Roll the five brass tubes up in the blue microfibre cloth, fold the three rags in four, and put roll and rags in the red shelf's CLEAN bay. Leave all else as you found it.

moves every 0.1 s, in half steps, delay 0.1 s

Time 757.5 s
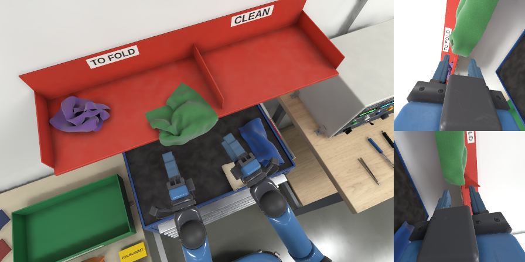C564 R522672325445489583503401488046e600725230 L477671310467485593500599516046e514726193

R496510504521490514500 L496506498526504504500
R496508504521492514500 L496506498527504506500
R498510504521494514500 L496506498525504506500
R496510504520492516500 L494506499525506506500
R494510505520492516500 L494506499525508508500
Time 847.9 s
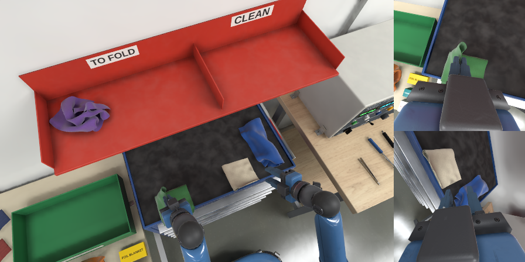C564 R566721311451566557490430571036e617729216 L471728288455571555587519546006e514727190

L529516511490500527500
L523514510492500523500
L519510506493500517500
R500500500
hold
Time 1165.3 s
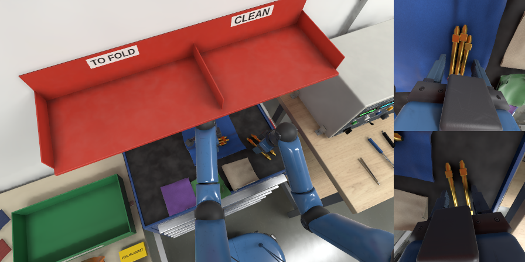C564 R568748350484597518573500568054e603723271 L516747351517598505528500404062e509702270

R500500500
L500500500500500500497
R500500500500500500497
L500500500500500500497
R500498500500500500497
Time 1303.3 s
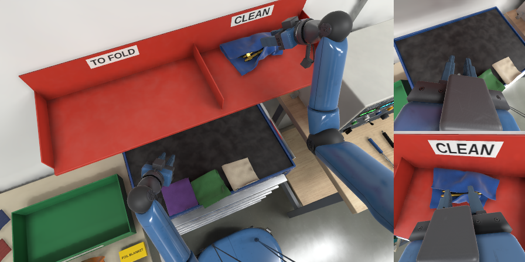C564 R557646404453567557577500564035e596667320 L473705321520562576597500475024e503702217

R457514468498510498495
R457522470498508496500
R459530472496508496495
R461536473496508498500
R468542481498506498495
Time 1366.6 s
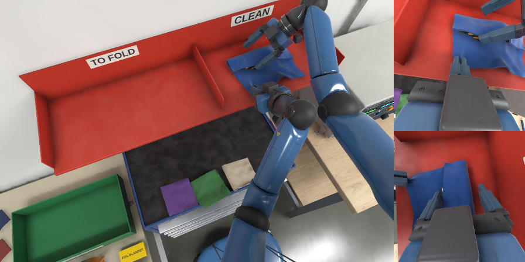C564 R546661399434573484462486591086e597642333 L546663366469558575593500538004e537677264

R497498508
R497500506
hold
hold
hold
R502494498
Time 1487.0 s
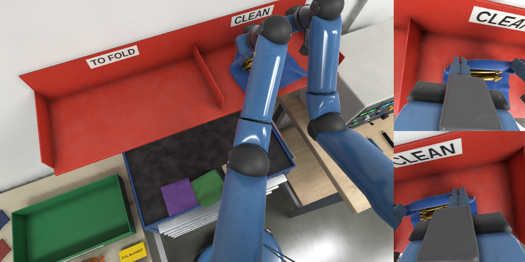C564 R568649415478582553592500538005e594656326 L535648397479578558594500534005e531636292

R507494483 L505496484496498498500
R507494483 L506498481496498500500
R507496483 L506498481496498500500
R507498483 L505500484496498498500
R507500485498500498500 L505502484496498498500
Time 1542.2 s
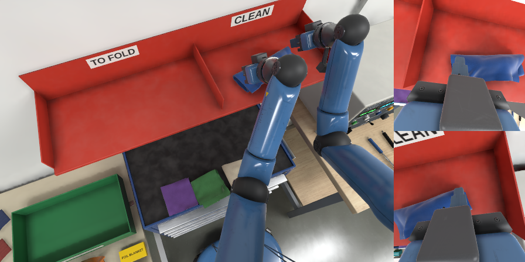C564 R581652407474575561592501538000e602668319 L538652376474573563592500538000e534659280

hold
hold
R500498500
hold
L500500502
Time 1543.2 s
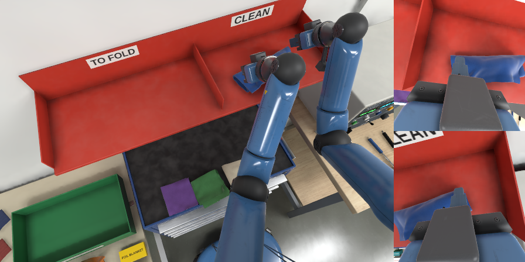C564 R581652407474575561592501538000e602668319 L538652377474574563592500538000e534659281

R503512490 L502512500
R503514488 L502514500
R503514488 L502516498502500502500
R503514490 L504516498
R503512492 L502514498
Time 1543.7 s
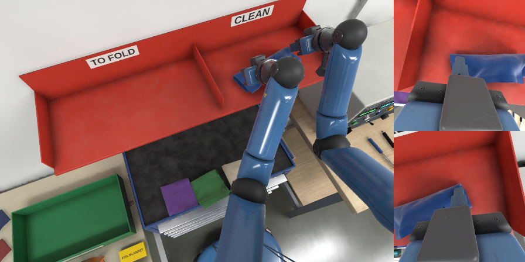C564 R582655404475576561592500538000e602671317 L538655377474573563592500538000e534661279

R502512496 L502510498
R500512498 L500510498
R500512498 L500510500
R500510500 L500510500
R500510500 L500510500
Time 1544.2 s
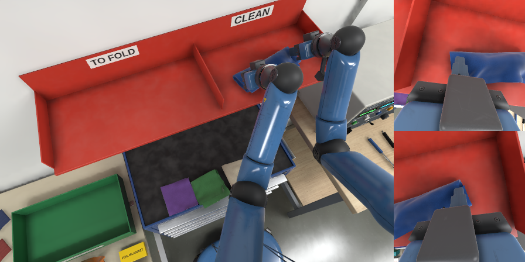C564 R582659403475576560592500538000e603674314 L538659377473573563592500538000e534663278

R500508498 L500508500
R500506498 L500506498
R500506500 L500506498
R500506500
L500502500
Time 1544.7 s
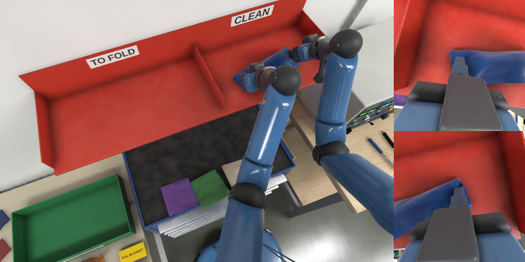C564 R582661403475576561592500538000e603675313 L538661376473573563592500538000e534664277

hold
hold
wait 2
R500504500 L500502500
R500508500 L500504500
R500510500 L500504500
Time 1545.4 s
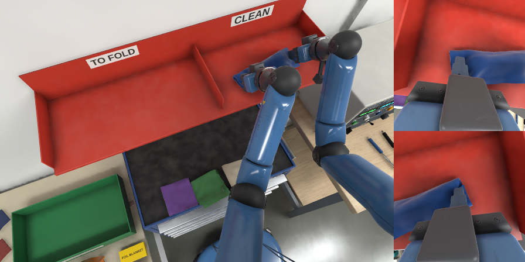C564 R582662403475576561592500538000e603675313 L538662377473573563592500538000e534664277

L500504500
R500506500
hold
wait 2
R498506502 L498502502
R498508504 L496502504
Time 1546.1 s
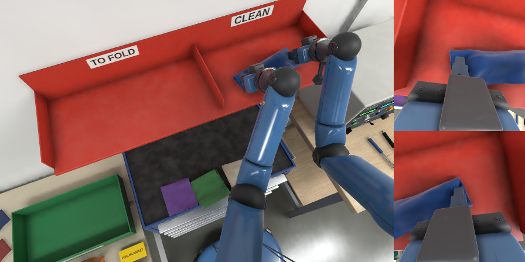C564 R582663403475575561592500538000e603676312 L538662376473572564592500538000e534665277

R497510506 L497502508
R497512508 L495502512
R495512510 L493504515
R495512514 L493504517
R495512516 L494504519
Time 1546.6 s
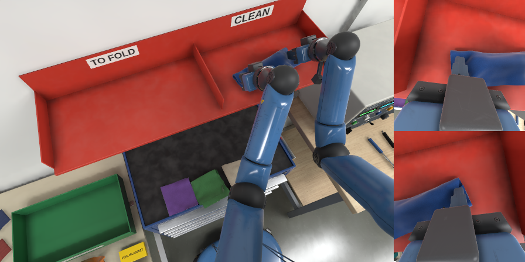C564 R582663404475575561592500538000e603676313 L537662378474573564592500538000e533664278

R495512516 L494504519
R495510514 L493504517
R495510514 L493504517
R495510516 L493504517
R495512514 L493504517
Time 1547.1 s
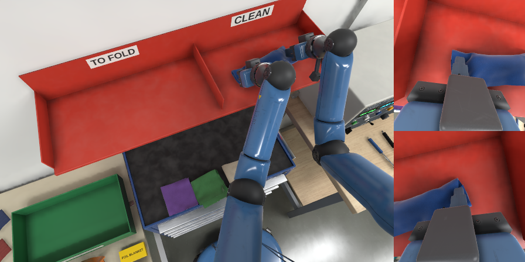C564 R580663407475575561592500538000e602674314 L536662382474573564592500538000e532662279

R495512514 L493504517
R495512514 L494504519
R495512516 L492504519
R497512516 L492504519
R497512516 L493504517
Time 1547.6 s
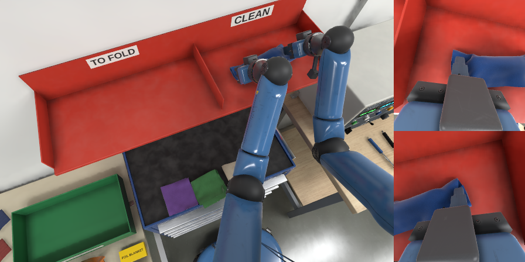C564 R579663409475575561592500538000e602673315 L534662385473573564592500538000e532659281

R497512514 L495504514
R497512512 L495506512
L497506510
hold
hold
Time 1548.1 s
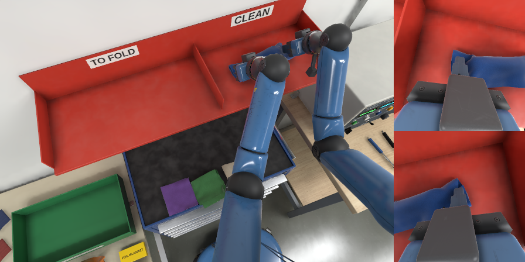C564 R579663411475575561592500538000e601672316 L534662387474572564592500538000e531657282

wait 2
R501510508 L499506506
R499512508 L497506508
R499512510 L497506510
R499510510 L497508510
R497512512 L495508510
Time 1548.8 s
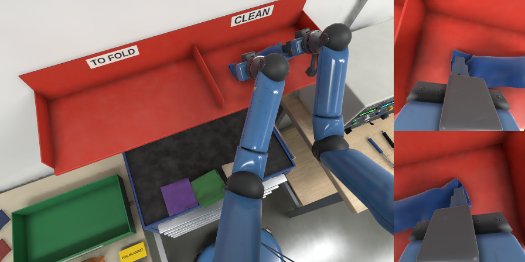C564 R578663412475575561592500538000e601671317 L533662388474572564592500538000e531657283

R497512512 L495506512
R497512512 L495508514
R497512514 L493508515
R497512514 L493506515
R497512512 L495508514
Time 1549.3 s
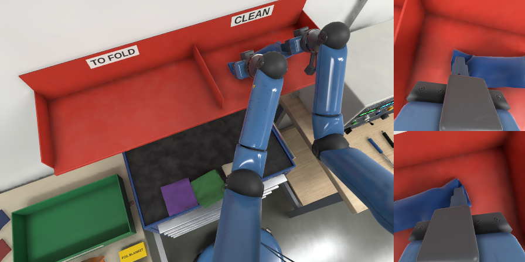C564 R578663413475575561592500538000e601670317 L533662390474572564592500538000e530655284

R497512512 L495508512
R499512512 L495508512
R499512512 L493508515
R497512512 L493506515
R497514514 L493506515
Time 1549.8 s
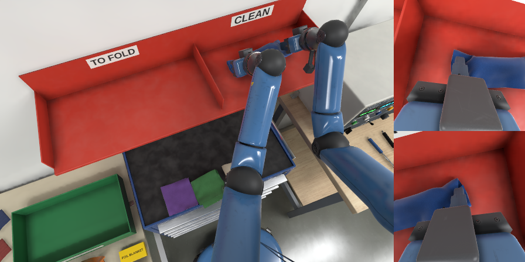C564 R577663415475575561592500538000e600669318 L532662392474572564592500538000e530653285

R497514514 L493508515
R497512512 L495508512
R497512512 L495508512
R497514512 L493508515
R497512514 L493506515
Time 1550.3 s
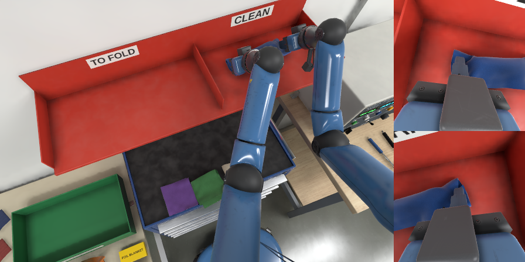C564 R577663416475575561592500538000e600668319 L531662394474572564592500538000e529651286

R497512514 L495506514
R497514514 L495508514
R497514512 L495508512
R497512510 L495506512
R497512512 L495506514
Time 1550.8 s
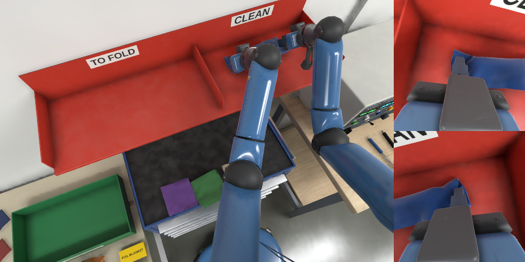C564 R576663418475575561592500538000e600667320 L530662397474572564592500538000e529649287

R495514514 L493508515
R495512512 L493506515
R497512512 L495506514
R497512512 L495508512
R497512512 L495506512
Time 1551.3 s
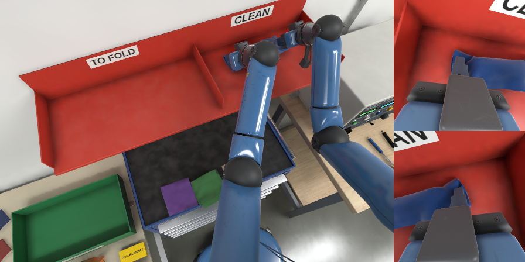C564 R575663420475575561592500538000e599666321 L529662399474572564592500538000e529646288

R497514512 L495506512
R497514512 L493506515
R497514512 L493506515
R497514512 L493506515
R497514512 L495506512
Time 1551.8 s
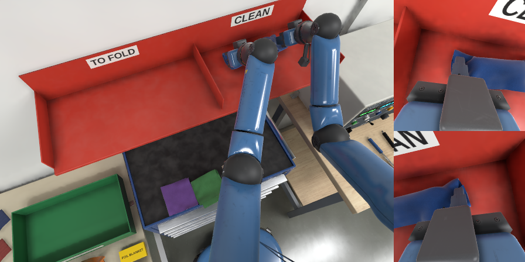C564 R574663422475575561592500538000e599664322 L528662401474572564592500538000e528644290

R497514512 L495506512
R497512512 L495506514
R497514514 L495508514
R495514514 L495508514
R497514512 L493506513
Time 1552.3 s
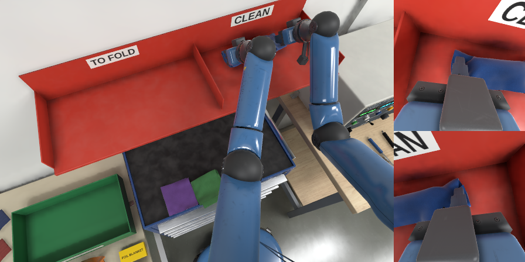C564 R574663424475575561592500538000e599663323 L527662403474572564592500538000e528641291

R497514510 L493508513
R497514512 L495508514
R497514512 L495508514
R497514512 L495506512
R497514512 L495508512
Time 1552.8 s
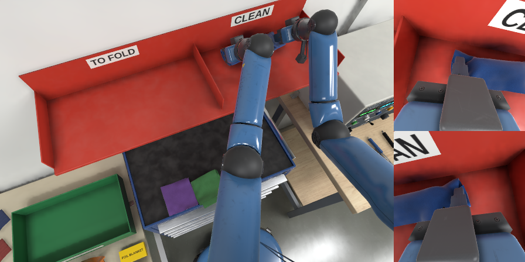C564 R573663425475575561592500538000e598662323 L526662405474572564592500538000e527637292

R497514512 L495508512
R499514510 L495506510
R499514510 L497508508
hold
hold
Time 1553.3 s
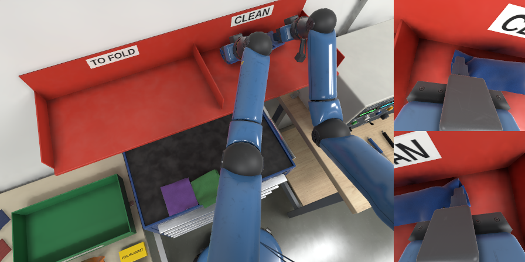C564 R572663427475575561592500538000e598661324 L525662407474572564592500538000e527634293

L499508506
hold
hold
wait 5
R501508506 L499502506
R501502506 L499496506
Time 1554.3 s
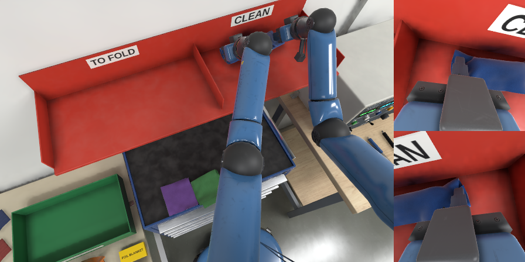C564 R572663427475575561592500538000e598660324 L525662407474572564592500538000e527634293

R502496504 L498490504
R504488502 L498484500
R504476500 L500474496
R505468493 L501468490
R507464483 L505464484
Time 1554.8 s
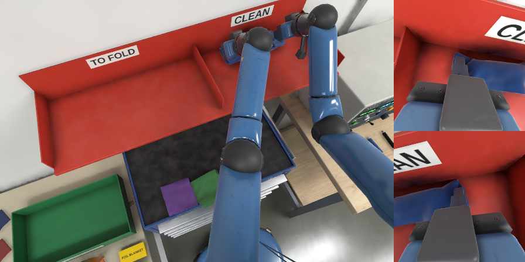C564 R573660428475576560592500538000e598659325 L525659408473573563592500538000e527633293

R508466479 L506466479
R505478488 L505480486
L502494496
hold
hold
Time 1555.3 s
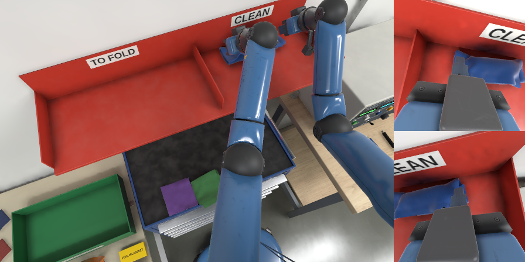C564 R574653424475576561592500538000e598658326 L526652404474573563592500538000e527635292

hold
hold
R502498496
R502496496 L502496496
hold
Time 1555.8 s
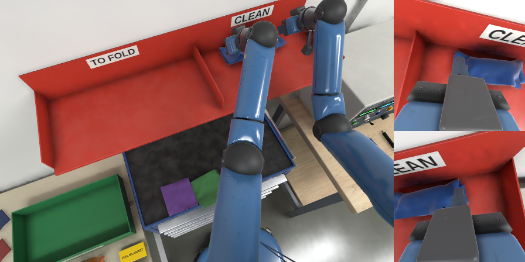C564 R574654424475576560592500538000e598658326 L526652404473573563592500538000e527635293

hold
hold
hold
hold
R500500498
hold
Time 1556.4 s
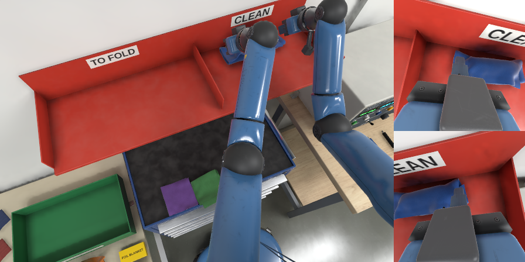C564 R574654424475576560592500538000e598658326 L526652404473573563592500538000e527635292

hold
R499498490502500500540 L503498494502500500540
R496496480504500502540 L509498487502500500540
R496494472506500503540 L512498479504502502540
R495492466508500503540 L514496473506500503540
R495494462508500503540 L515498471506500503540
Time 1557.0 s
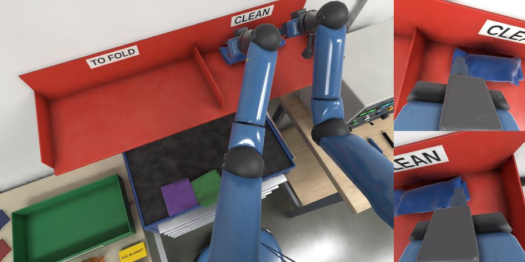C564 R574653421474573563592500538000e598661324 L528652402474571565593500538000e528640291

R495496464508500503540 L518498474506500501540
R493504466508500503540 L518506476506500501540
R491512469508500503540 L516514478506500503530
R489516471509500505540 L514518481506500503500
R490516473508500503532 L517518482506500503500
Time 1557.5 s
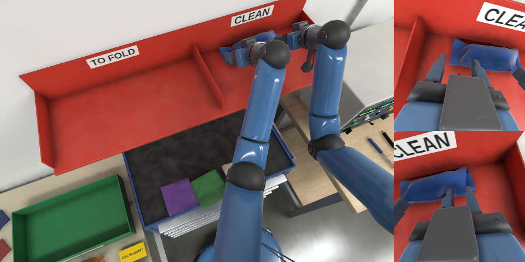C564 R572653411472567569593500538038e598671316 L532653395472566569593500538069e531651285

R492522475508498501500 L515524485506500503500
R494526480506498501500 L509526487
R495524486502500502500 L507524491504500500500
R495518492502500502500 L506518495
R498512496 L502512500
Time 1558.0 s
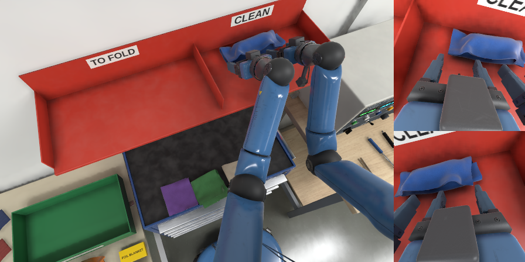C564 R570659405470562573592500538070e598680308 L536659391471562573593500538070e533660280

L500504500500500502500
hold
R500498500
B499500500
B491500500
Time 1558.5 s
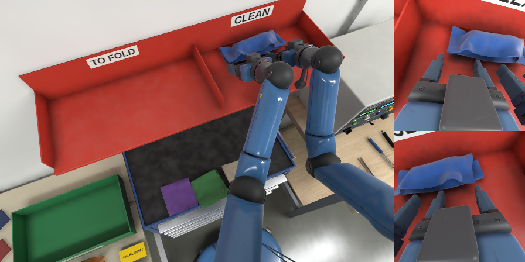C564 R569661405470561573592500539070e598681306 L536661391470562573593500538070e533661280

B477500500
B463500500
B453500499
B447500499
B447500500
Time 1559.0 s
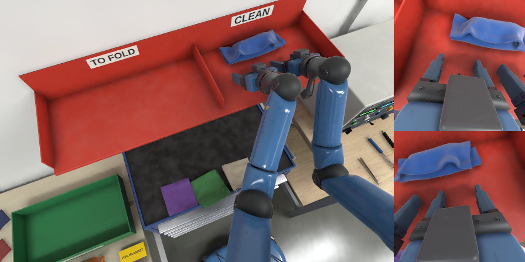C564 R575662393470562572592500539070e604681293 L541662379471562573593500537070e539661266

B454500500
B466500500
B482500500
hold
hold
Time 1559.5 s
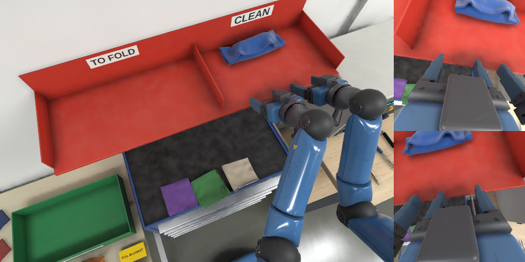C564 R585659369470561573592500538070e613681272 L551659355470561573593500537070e547661246

hold
hold
hold
hold
hold
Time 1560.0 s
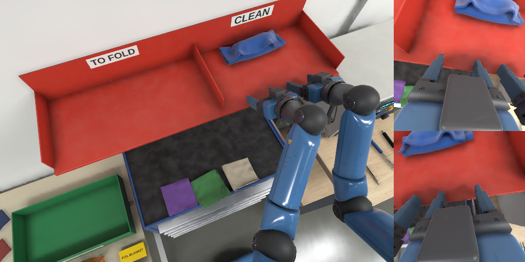C564 R584661372470562573592500538070e613681273 L550661358471562573593500537070e547661246

hold
hold
hold
hold
hold
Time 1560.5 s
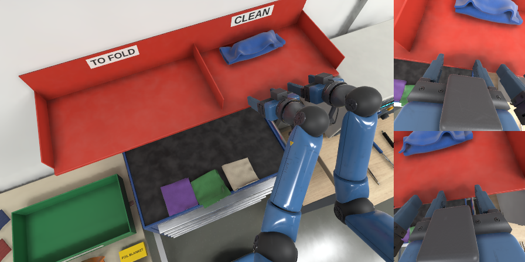C564 R584661372470562573592500538070e613681273 L550661358471562573593500537070e547661246

hold
hold
hold
R503500490500500500466 L497500488500500500466
R506500475 L495500470
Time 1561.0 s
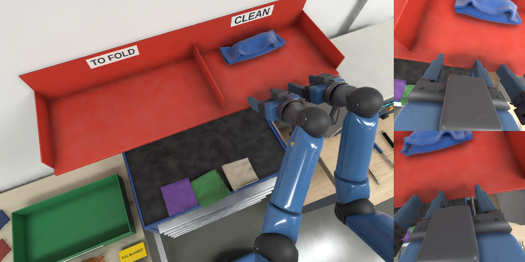C564 R584661371470561573592500538070e613681273 L551661357470562573593500537070e547661246

R511500461 L494498452
R515498448 L493498440
R515498444 L492500436
R511504449500498498500 L488504437498500502500
R502522454505494491500 L479522442497506510500
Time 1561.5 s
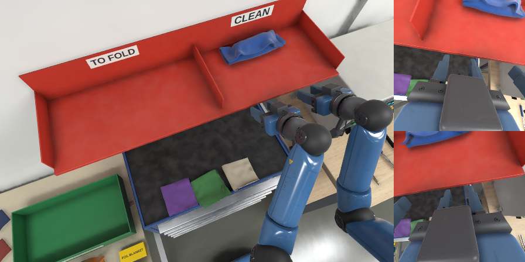C564 R587661360470561573592500538036e614686267 L549661344471561573593500537039e546671239

R492538457511490483500 L469538447496510520500
R486548457512486479500 L461550447494512525500
R484552455514484477500 L457552446494514527500
R484554453514484477500 L457554446494516527500
R484554453514484477500 L461554445492516527500
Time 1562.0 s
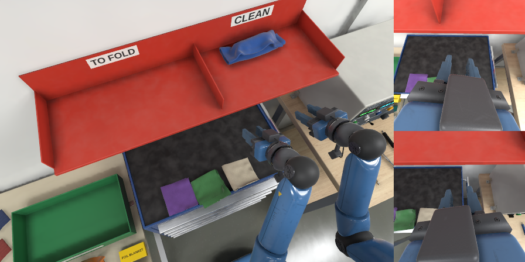C564 R586671348471559576586481547036e615695250 L540671329467559574594518527036e541685224

R484554455514484477500 L461554445492514527500
R482552457514484477500 L461552447494514527500
R476552460514484477500 L458552452494516527500
R474552460514486477500 L456552454494516527500
R472550460514486477500 L456550454494514527500
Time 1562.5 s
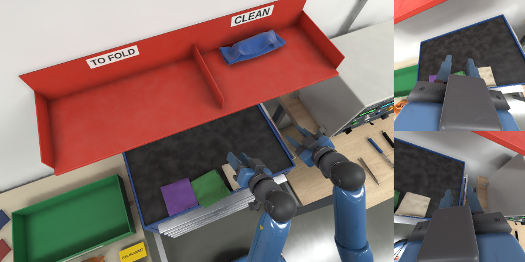C564 R580686335472554579571456555036e619702229 L529686314464555576589543511036e533697204

R470548460514484477500 L456550454494514527500
R470550460514484477500 L458550456494514527500
R470550460514484479500 L456548456495514529500
R470548460514484479500 L456548456495516529500
R470550460514484477500 L456550454494516527500
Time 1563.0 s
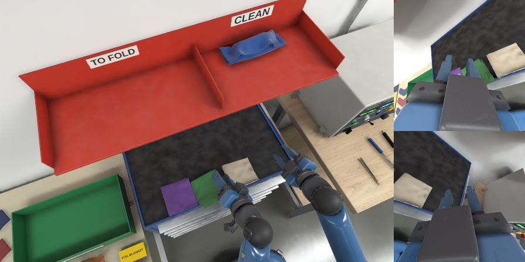C564 R572700324472549582551435556036e625703213 L517700301462549578575566496036e527703183

R470550460514484477500 L458550454494514527500
R470550460514484477500 L458550456494514527500
R472550460514484477500 L458550456494514527500
R472550460514484479500 L460550455494514525500
R474550460514484479500 L464552455494514525500
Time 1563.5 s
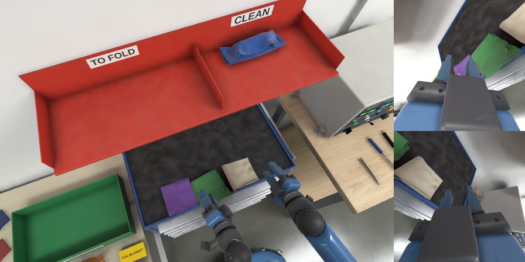C564 R564714313470544585525418552036e633702204 L505714289461544581554582482036e525703162

R476554460512486481500 L466552455494514525500
R478554458512486481500 L468552455494514523500
R478554458512486481500 L468554455494512523500
R476552458510486481500 L468554453496512524500
R476552460510488481500 L468552455496512522500
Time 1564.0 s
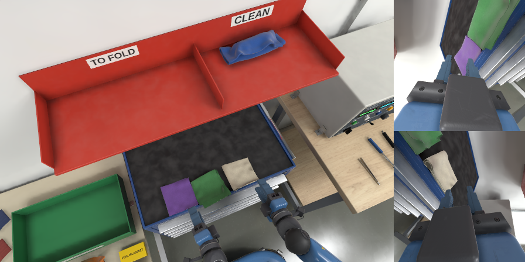C564 R557729302467539586501409542036e640701202 L495729276463540584531590470036e529700148

R481544468511490483500 L473542464496510518500
R486532475507492487500 L482530474495508514500
R493516487503494494500 L491518485
L496506496
L498500500500500500500
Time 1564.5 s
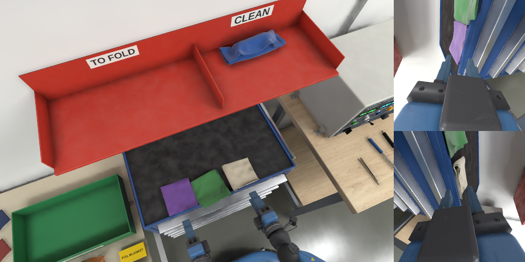C564 R553739294464537586486407534036e642701204 L489739267464538586514593465036e535698143

R500500500
hold
R500500500498500500494 L500498500500500500508
R498498504494502497500 L498498504494500499500
R499498508487502493500 L497498508486500495500
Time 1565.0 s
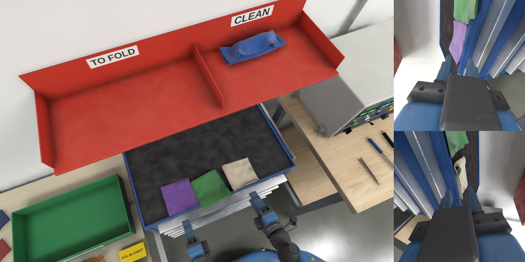C564 R553739294464538585486407535036e642701204 L489739267465537586514593465036e535698144

R497498510479500492505 L495498512479500492500
R495498512475500490500 L493498515475500488500
R493498515473500488500 L493496517473500488500
R493498515471500489500 L495496514473500488500
R493494513473500488500 L495496512473500488500
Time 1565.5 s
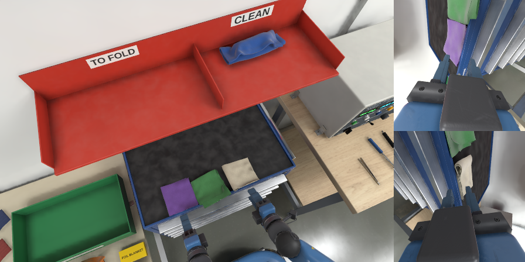C564 R552739297469556576478417552030e636702206 L488739270468556576522583448044e533700151

R495496510473500488500 L495496512473500488500
R495496512473500488500 L495496514473500488500
R497494512473500488500 L495496514473500488500
R495494512471500489500 L493496513473500488500
R495496512471502489500 L493496513471500489500
